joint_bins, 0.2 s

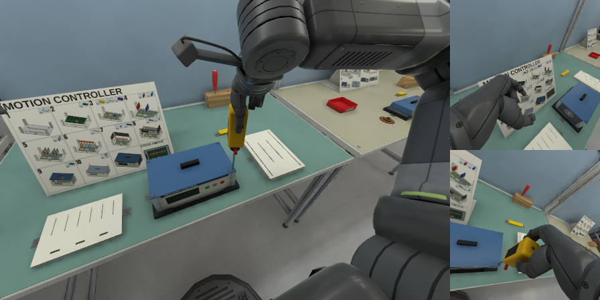R joints 137 48 -99 127 89 -98 99, 385 -189 277, 3 0 -100, 91 -41 3, 36, tips 15 21 124, 23 72 125, 6 73 125, -11 43 56, -22 42 51. L joints 110 58 -86 65 131 -76 4, 546 314 305, -22 -61 -77, -94 33 0, 30, tips 15 -15 124, 15 -78 126, 6 -44 74, -10 -40 66, -22 -38 59. Torso joints 268. Base. Camera 99 -31 501, 65 -29 -70, -38 -92 2

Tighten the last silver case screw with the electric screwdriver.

128 128 128 129 128 128 129 56 128 128 128 128 128 128 128 128 128 128 128 128 128 128 128 128 128 128 128 128 128 128 81 128 128 128 128 128 128 128 128 128 128 128 128 128 128 128 128 128 128 128
